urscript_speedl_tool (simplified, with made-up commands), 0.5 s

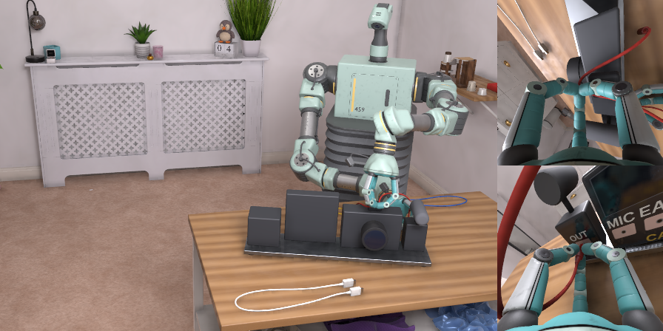R 494 800 1572, 21 10 -97, -48 88 -1, 6, tips 0 -10 146, 10 6 145, -10 6 145. L 364 703 1498, -13 94 -33, -18 30 94, 0, tips 0 6 133, 7 -5 133, -7 -5 134. Base. Camera 854, 1 36 93, 100 -2 0

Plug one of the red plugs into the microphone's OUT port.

right: speedl(in_tool([0.007, 0.001, 0.020, 0.00, 0.00, 0.00]), a=5)
right: rq_move(247)
right: set_thumb([0.000, 0.000, 0.000])
right: set_index([0.000, 0.000, 0.000])
right: set_middle([0.000, 0.000, 0.000])
left: speedl(in_tool([0.000, 0.000, 0.004, 0.00, 0.00, 0.00]), a=5)
left: rq_move(248)
left: set_thumb([0.000, -0.001, 0.002])
left: set_index([0.002, 0.000, 0.002])
left: set_middle([-0.002, 0.000, 0.002])
set_base([-0.001, 0.000, -0.001])
